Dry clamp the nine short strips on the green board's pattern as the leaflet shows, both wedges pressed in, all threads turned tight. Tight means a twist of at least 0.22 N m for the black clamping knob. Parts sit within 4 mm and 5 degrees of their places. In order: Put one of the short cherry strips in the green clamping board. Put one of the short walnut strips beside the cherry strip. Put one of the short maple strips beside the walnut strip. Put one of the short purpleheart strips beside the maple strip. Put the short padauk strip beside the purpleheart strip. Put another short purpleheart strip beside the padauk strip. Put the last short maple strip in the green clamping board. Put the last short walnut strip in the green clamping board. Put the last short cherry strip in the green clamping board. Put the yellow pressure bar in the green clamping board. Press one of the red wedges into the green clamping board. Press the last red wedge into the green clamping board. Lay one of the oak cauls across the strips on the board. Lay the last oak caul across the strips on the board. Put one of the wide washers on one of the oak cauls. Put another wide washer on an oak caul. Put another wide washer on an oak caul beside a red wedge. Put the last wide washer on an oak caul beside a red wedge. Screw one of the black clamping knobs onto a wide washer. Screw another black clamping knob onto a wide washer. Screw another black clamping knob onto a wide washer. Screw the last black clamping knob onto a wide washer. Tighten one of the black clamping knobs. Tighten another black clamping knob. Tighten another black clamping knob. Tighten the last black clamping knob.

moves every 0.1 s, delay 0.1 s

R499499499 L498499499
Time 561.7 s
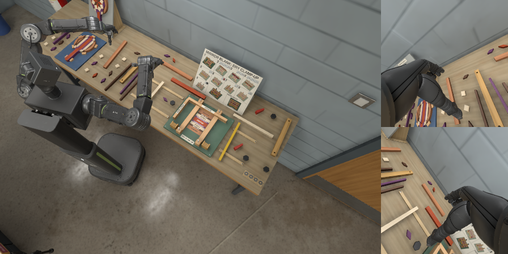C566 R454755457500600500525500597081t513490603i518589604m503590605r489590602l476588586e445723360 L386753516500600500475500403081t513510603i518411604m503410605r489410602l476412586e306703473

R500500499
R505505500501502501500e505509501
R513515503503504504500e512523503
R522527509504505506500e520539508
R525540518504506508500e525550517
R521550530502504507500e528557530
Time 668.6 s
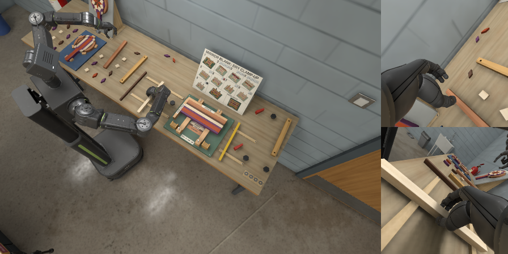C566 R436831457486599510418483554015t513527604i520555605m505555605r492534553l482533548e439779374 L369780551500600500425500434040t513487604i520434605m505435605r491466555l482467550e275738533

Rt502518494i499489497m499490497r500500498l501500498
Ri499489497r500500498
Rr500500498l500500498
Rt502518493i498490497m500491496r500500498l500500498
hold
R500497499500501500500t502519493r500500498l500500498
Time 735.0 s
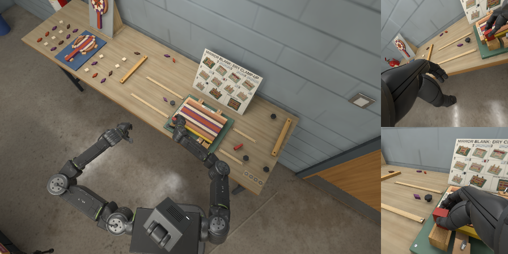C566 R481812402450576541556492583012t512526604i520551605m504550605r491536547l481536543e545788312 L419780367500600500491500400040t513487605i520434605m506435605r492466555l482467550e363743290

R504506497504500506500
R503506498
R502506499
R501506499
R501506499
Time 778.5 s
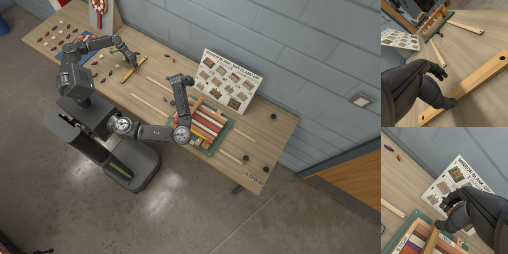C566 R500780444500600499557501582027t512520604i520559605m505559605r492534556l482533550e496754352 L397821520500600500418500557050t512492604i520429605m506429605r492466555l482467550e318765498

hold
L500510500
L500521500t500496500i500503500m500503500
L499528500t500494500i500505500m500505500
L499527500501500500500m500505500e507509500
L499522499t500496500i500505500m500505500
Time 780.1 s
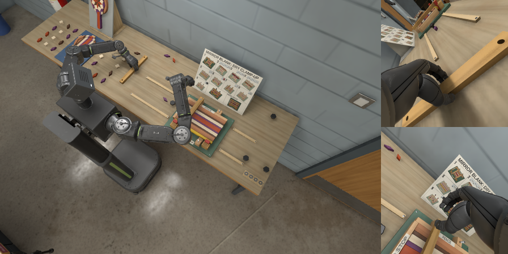C566 R500780444500600499557501582027t512520604i520559605m505559605r492534556l482533550e496754352 L397833521500600501418499557028t513482604i520441606m506441605r492466555l482467550e320770497

Li499509498m499507498r500500497l501500498
Lt502480494i499511497m499509497l501500498
Lm500510497r500500498
Lr500500498l500500498
Lm500509497r500500498l500500498
hold
L500497499i499510498r500500498l500499498
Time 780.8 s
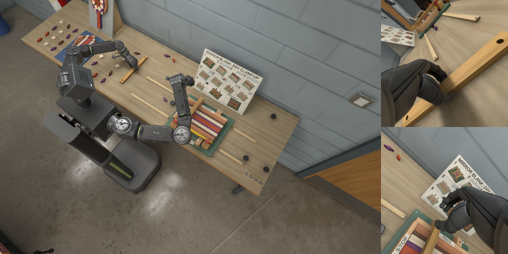C566 R500780444500600499557501582027t512520604i520559605m505559605r492534556l482533550e496754352 L397833521500600501418499557025t513479604i520441605m505441605r492466550l482467545e320770497

L502483499
L505468497500499500500
L514457494500497500500r500499499l500499499
L523455490500494500500
L535460486500492500500e517483505
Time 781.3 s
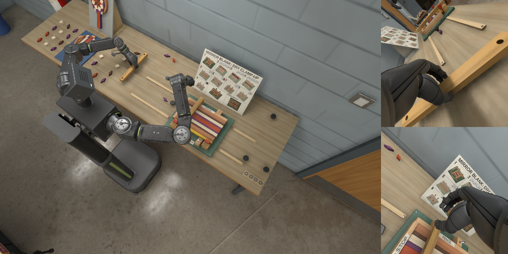C566 R500780444500600499557501582027t512520604i520559605m505559605r492534556l482533550e496754351 L400823520500600501417499555025t513479604i520441605m505441605r492466548l482465543e319767498

L543466483500490500500e523482505
L548470481500489499500r500499499
L549472480500489499500
L549472480500489499500
L546474481501489499500
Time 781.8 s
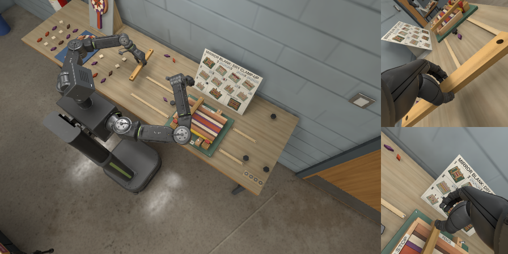C566 R500780444500600499557501582027t512520604i520559605m505559605r492534556l482533550e496754352 L420809513499600501409499542025t513479604i520441605m505441605r492465547l482465543e329760500

L532482486
L516490492
L503497497500499500500
hold
L498499500
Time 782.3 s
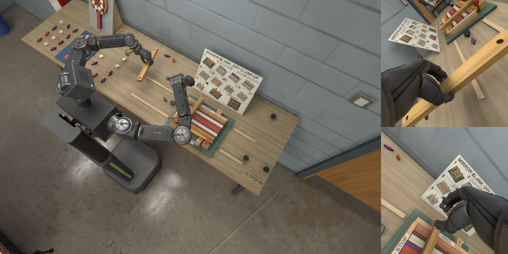C566 R500780444500600499557501582027t512520604i520559605m505559605r492534556l482533550e496754352 L430804508499600501406499534025t513479604i520441605m505441605r492465547l482465543e337756500

hold
B499496499
B498489497
B497481495
B496474492
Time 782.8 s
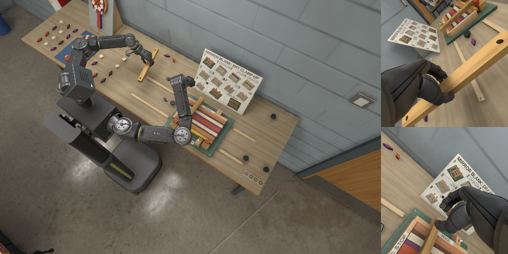C566 R503780441500600499558501582027t512520604i520559605m505559605r492534556l482533550e498754347 L434804505500600501406499535025t513479604i520441605m505441605r492465547l482465543e341756497

B494466490
B493459488
B492453486
B490448484
B489444483
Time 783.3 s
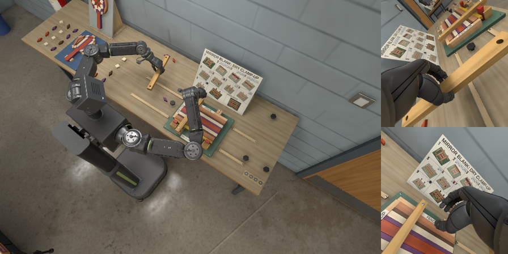C566 R523780417500600499562501579027t512520604i520559605m505559605r492534556l482533550e513754325 L456804485500600501408499539025t513479604i520441605m505441605r492465547l482465543e363756482

B489440483
B489437482
B488434481
B487433480
B487434480
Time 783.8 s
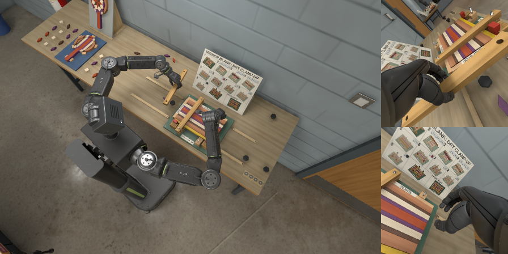C566 R549780381499600499567501574027t512520604i520559605m505559605r492534556l482533550e533754290 L487804454500600501411499546025t513479604i520441605m505441605r492465547l482465543e394756456

B488435480
B488436481
B489438482
B490442483
B491447484
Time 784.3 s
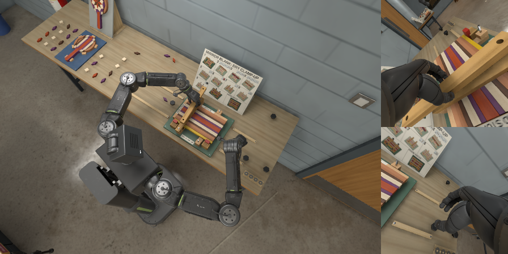C566 R573780343499600500572501570027t512520604i520559605m505559605r492534556l482533550e550754254 L516804420500600501414499552025t513479604i520441605m505441605r492465547l482465543e423756430

B491453486
B492458488
B494464490
B495472491
B496480493
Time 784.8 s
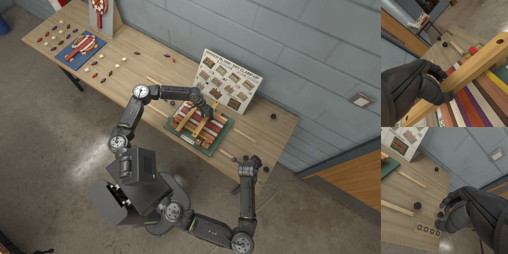C566 R585780320499600500575501567027t512520604i520559605m505559605r492534556l482533550e558754233 L532804399500600502417499555025t513479604i520441605m505441605r492465547l482465543e438756414

B498487496
hold
hold
L498499501
hold
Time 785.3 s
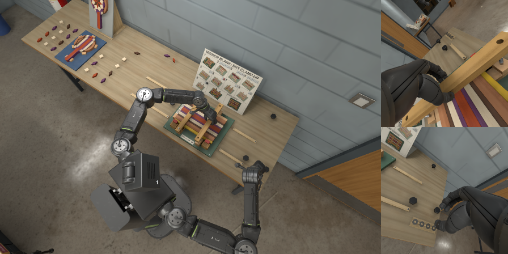C566 R588780316500600499575501566027t512520604i520559605m505559605r492534556l482533550e561754227 L535804395500600501417499556025t513479604i520441605m505441605r492465547l482465543e443756409

hold
hold
hold
hold
hold
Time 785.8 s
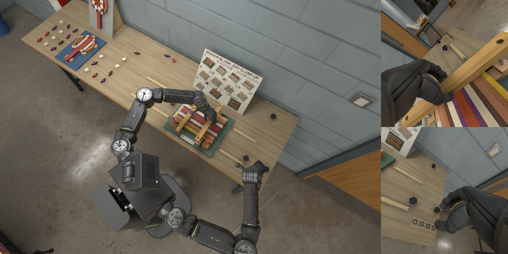C566 R588780315499600500575501566027t512520604i520559605m505559605r492534556l482533550e561754227 L535804395500600501417499556025t513479604i520441605m505441605r492465547l482465543e443756409

L500508500499501500500
L502517500
L502518500t501480494r499499500
L501513500500501500500
hold
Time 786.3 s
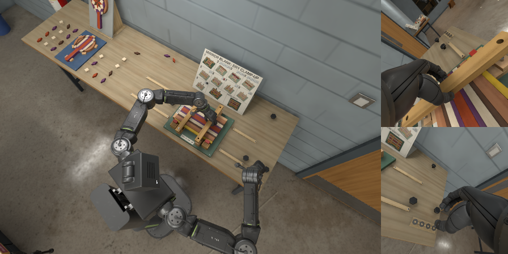C566 R588780315499600500575501566027t512520604i520559605m505559605r492534556l482533550e561754227 L536809395499600500418499557025t513479604i520441605m505441605r492464547l482465543e444759408

hold
hold
L499500500500499500500
L499502500
L499505500
L498506500
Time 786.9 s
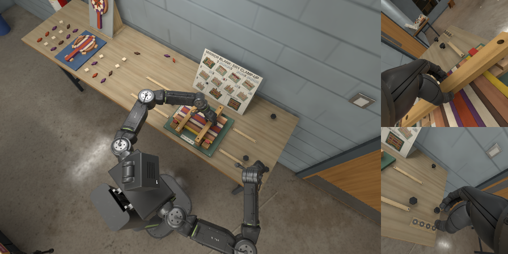C566 R588780315499600500575501566027t512520604i520559605m505559605r492534556l482533550e561754227 L536810395499600500418499557025t513479604i520441605m505441605r491464547l482465543e445760408

L498505500
hold
L499500499
hold
hold
L499504499
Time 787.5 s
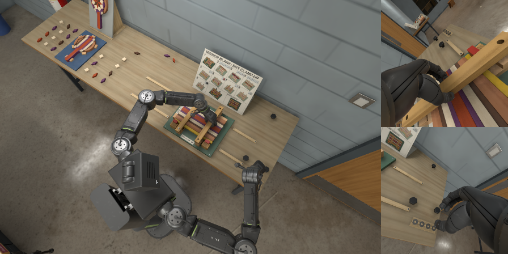C566 R588780315499600500575501566027t512520604i520559605m505559605r492534556l482533550e561754227 L536812395499600500418499557025t513479604i520441605m505441605r491464547l482465543e445761408

L498510499
L498514499
L499514500
L499510500
L499508499t501485496i499508498m500507498
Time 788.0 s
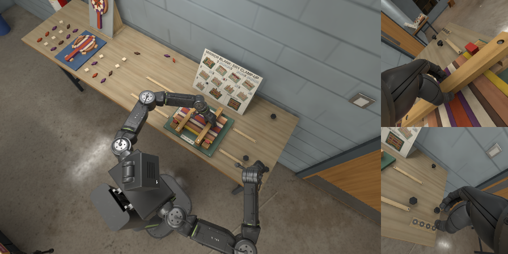C566 R588780315499600500575501566027t512520604i520559605m505559605r492534556l482533550e561754227 L536816395499600500418499557025t513479604i520441605m505441605r491464547l482465543e445763408

Lt500495499i500503499m500502499
Lt500501500i500499500m500499500
Lt500501500i500499500m500499500
Lt500501500i500498500m500498500
Lt500502500i500497500m500498500
Lt500505500i500495500m500495500r500501501l500501501
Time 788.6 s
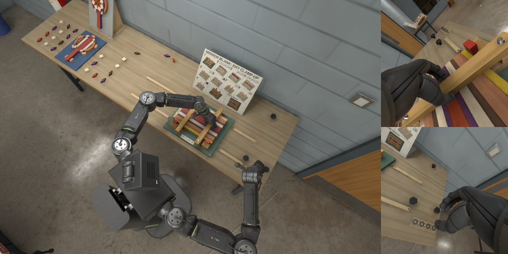C566 R588780315499600500575501566027t512520604i520559605m505559605r492534556l482533550e561754227 L536819395499600500418499557029t513481604i520439605m506439605r491464547l482465543e445764408

Lt500505500i500497500m500497500r500500503l500500502
Lr500501504l500501503
Lt500501500r500501502
Lr500502503l501502504
Lr500501503
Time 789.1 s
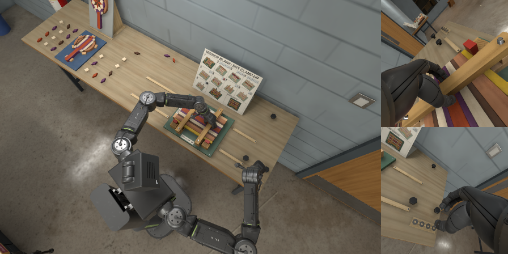C566 R588780315499600500575501566027t512520604i520559605m505559605r492534556l482533550e561754227 L536819395499600500418499557038t512486604i520435605m506435605r491465551l481466546e445764408

Lr500501503l501501503
hold
Lr500500502
hold
L498498500t500502500i500498500m500498500
L498489500
L499479500e501487501
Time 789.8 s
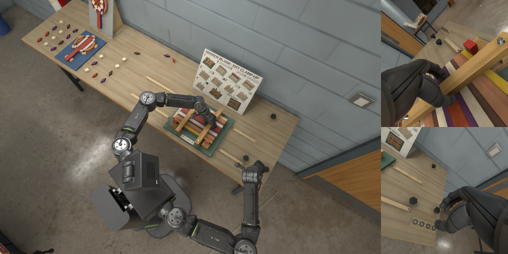C566 R588780315499600500575501566027t512520604i520559605m505559605r492534556l482533550e561754227 L536819395499600500418499557038t512486604i520435605m506435605r491467555l482468550e445764408

L499470500
L499465499
L499462500
L499462500
L499473500
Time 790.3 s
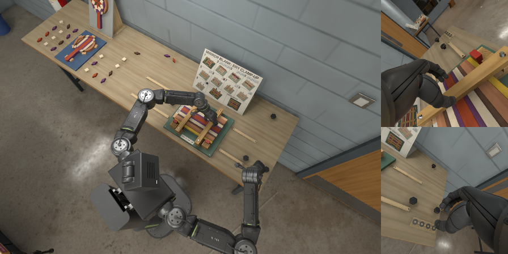C566 R588780315499600500575501566027t512520604i520559605m505559605r492534556l482533550e561754227 L536805395499600501418499557041t512488604i520434605m506434605r491466555l482468550e445757408

hold
hold
hold
L498499499
hold
hold
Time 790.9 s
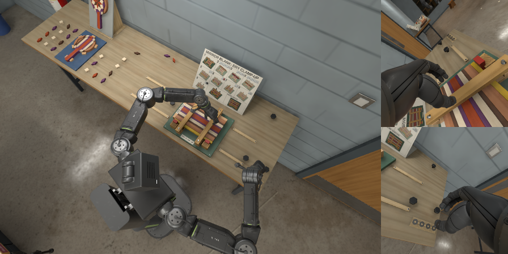C566 R588780315499600500575501566027t512520604i520559605m505559605r492534556l482533550e561754227 L536800395499600500418499557041t512488604i520434605m506434605r491466555l482468550e444755408

hold
Lt500503501i499496501m499504499
Lt500510501i497489501m499515491
Lt500517500i495483500m499525476
Lt501518498i495483498m500524465
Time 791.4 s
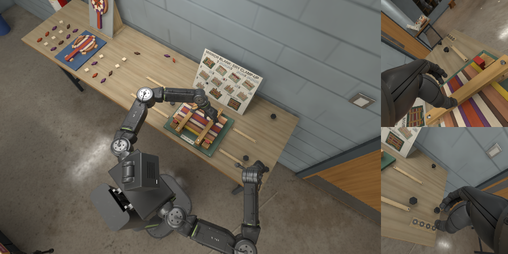C566 R588780315499600500575501566027t512520604i520559605m505559605r492534556l482533550e561754227 L536800395499600500418499557047t512494606i518425607m505445599r491466555l482468550e444755408

Lt501513497i496489497m501512471
Lt500507498m501504483
Lm500501493
Lm500501497
hold
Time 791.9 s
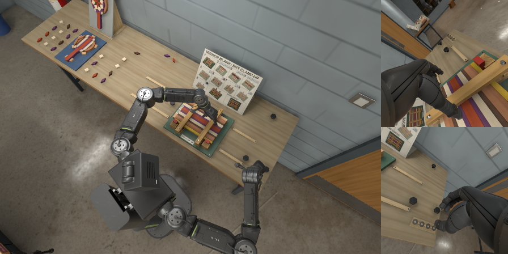C566 R588780315499600500575501566027t512520604i520559605m505559605r492534556l482533550e561754227 L536800395499600500418499557060t512511603i513413605m505464563r491466555l482468550e444755408

Lt500498501i499501500
L509502497500496500500t500490500i499506500
L525507492500491500500t500486496i500511493
L539512487500488500500t500486489i500511490e535500486
L546514484500486499500t501489488i501510487
L547513484500485499500t501490491i501509492
